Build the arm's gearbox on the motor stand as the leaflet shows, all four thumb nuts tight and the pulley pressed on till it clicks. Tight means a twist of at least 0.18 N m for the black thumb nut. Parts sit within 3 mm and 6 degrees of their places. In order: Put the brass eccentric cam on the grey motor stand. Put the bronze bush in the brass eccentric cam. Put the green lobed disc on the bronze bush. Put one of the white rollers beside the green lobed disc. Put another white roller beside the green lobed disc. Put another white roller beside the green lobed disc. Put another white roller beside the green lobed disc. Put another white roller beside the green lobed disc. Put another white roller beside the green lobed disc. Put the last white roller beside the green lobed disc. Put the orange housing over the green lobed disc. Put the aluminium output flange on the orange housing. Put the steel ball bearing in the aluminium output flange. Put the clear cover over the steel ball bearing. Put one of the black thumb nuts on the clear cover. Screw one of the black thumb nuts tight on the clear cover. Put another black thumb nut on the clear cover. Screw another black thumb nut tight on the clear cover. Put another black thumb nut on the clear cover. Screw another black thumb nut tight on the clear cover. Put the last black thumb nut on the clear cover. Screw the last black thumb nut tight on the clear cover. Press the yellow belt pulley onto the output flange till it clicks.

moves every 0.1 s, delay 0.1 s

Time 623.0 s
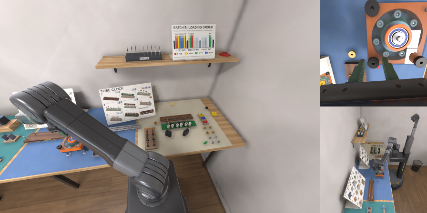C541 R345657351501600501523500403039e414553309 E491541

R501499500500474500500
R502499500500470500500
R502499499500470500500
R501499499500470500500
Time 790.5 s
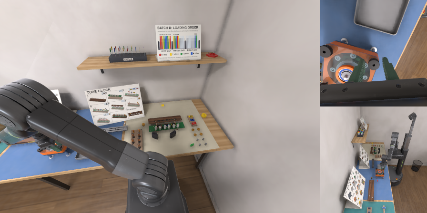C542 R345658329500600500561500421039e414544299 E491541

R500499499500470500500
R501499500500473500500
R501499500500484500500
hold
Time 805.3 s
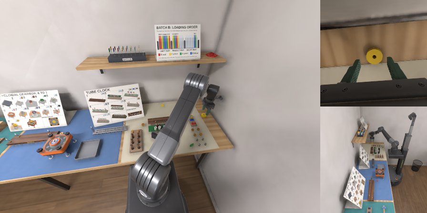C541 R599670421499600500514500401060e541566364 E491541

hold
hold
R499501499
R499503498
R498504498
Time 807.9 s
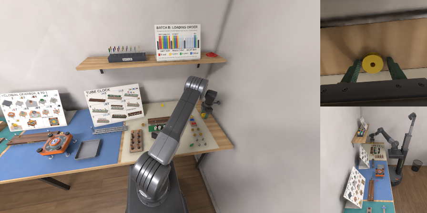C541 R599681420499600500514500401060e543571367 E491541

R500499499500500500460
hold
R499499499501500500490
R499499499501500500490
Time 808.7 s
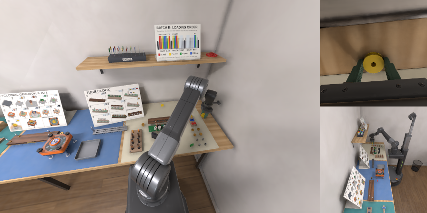C541 R599681421500600500514500401044e543571367 E491541

hold
hold
hold
R499491499
R499483499
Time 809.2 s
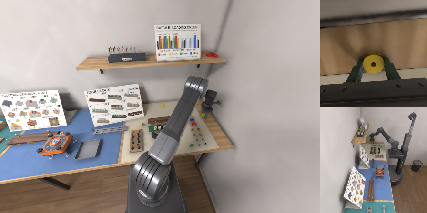C541 R599680421500600501514501401044e543570366 E491541

R497474498
R494468497
R483466493500497500500
R471468489500494500500
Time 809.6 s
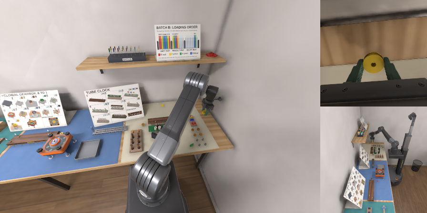C541 R595668419500600501515501401044e539561363 E491541

R461474486500492500500
R456481484500490500500
R454485483499489500500
R455485482499490500500
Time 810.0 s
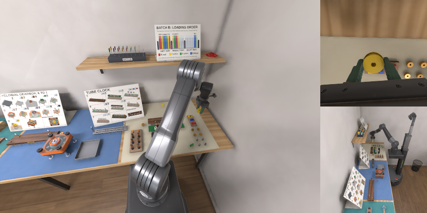C542 R580660414500600501531501405044e530546356 E491541

R455485482500490501500
R454485482500489501500
R452486481500489500500
R452486480500490500500
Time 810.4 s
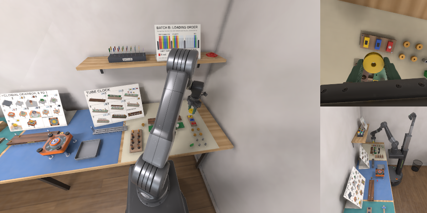C542 R560654406500600501546501411044e518534348 E491541

R453485480500490501500
R454485480500490501500
R455486481500489500500
R454488482499489500500
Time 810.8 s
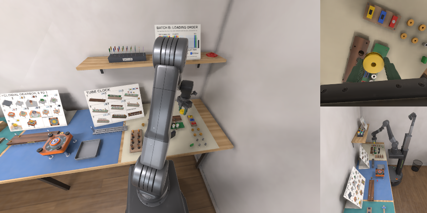C542 R540648398500600501559501419044e507525338 E491541

R454492482499488500500
R454496483500488501500
R452497484500487501500
R450498484500487500500
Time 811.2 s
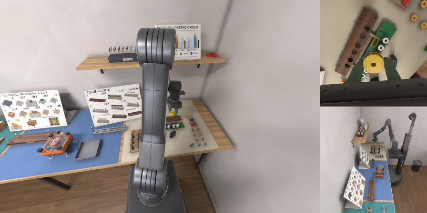C542 R516646389500600500573500432044e494520329 E491541

R450499485500487500500
R451499485500487501500
R451499484500487501500
R451499483500487501500
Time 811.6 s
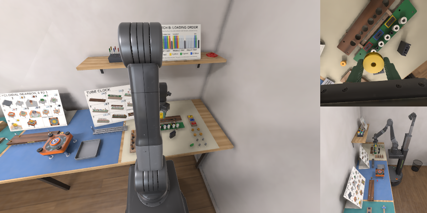C542 R495645383500600500585500448044e485517322 E491541

R450499484500487501500
R450499485500487501500
R452500485500487501500
R453499485500487501500
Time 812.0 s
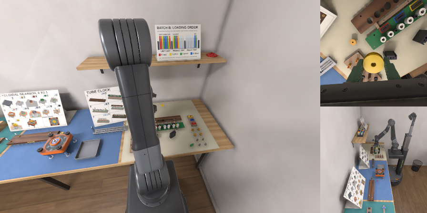C542 R473645376500600501594500466044e478516316 E491541

R452498485499487500500
R451497486499487500500
R451497486500487501500
R452498485500487501500
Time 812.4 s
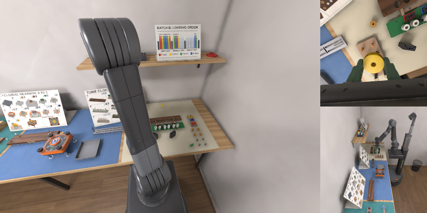C542 R452644369500600500599500486044e471516312 E491541

R452498485500487501500
R451499486500487501500
R452499487499487501500
R452499487499487501500
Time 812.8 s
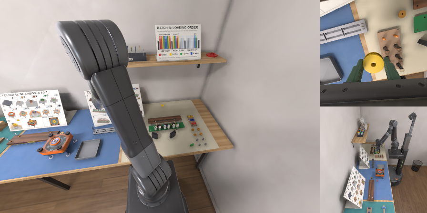C542 R433644364500600500600500503044e466516310 E491541

R452498487500487501500
R452498487500487501500
R451499487500487500500
R451500487500488500500
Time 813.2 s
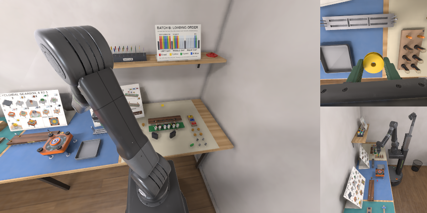C542 R409644357500600500597500526044e454520308 E491541

R451500488499488501500
R450500489499487501500
R451499490500487501500
R452498490500487501500
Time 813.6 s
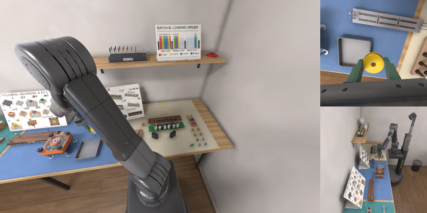C542 R387644352500600500590500544044e442525308 E491541

R453499489500487501500
R453501488500487500500
R452501489500487500500
R452500490500487501500
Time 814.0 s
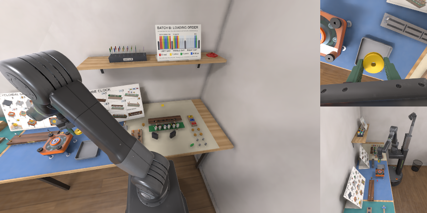C542 R366644347500600500579500561044e430532306 E491541

R453501489500487501500
R453502489500487501500
R452502489500488501500
R453503490500489501500
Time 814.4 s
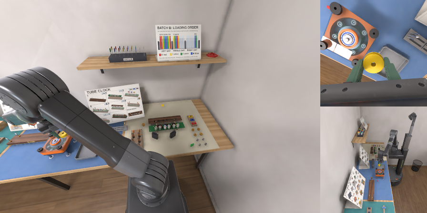C542 R347645343500600500568500574044e420539305 E491541

R461510492500492501500
R471517494500496500500
R482517496
R490513498
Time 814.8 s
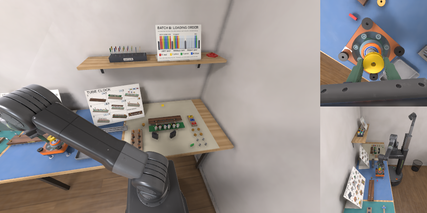C542 R331651339501600499560500580044e407553304 E491541

R496506499500500501500
hold
R501500499
hold
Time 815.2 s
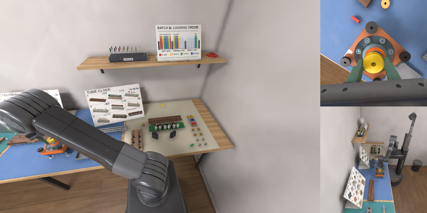C542 R329653339500600499560501580044e406555304 E491541

hold
hold
R502499500
R503499501
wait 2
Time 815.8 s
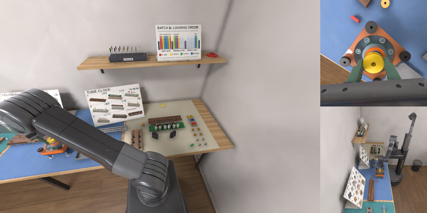C542 R330653339500600499560501580044e406554305 E491541

R501499499
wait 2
R502499500
R503499501
hold
R501500500
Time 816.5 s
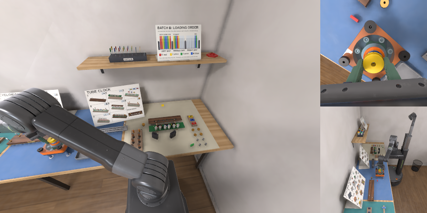C542 R330653340500600499560501580044e407554305 E491541

hold
R501501500
R501501500
R501502500
